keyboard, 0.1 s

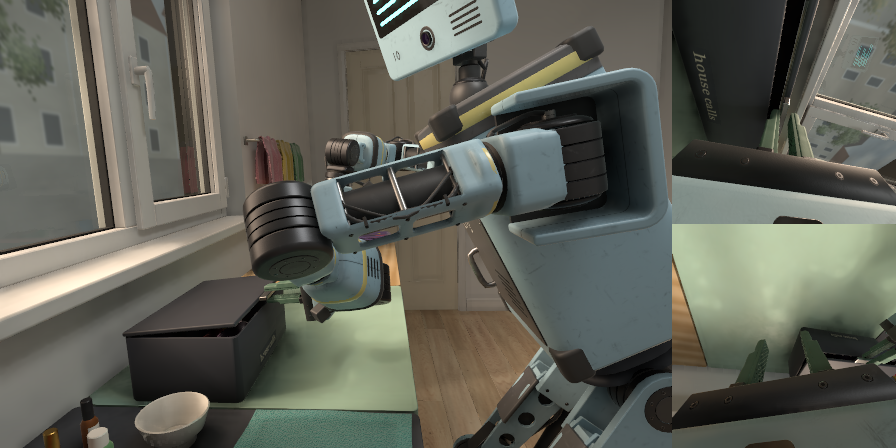R -26 162 1038, -22 97 -8, 32 0 -95, 46. L -141 243 786, -94 13 31, -13 -99 2, 13. Base. Camera 389, -1 14 99, 100 5 0

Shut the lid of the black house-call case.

L> f2 j1 x1
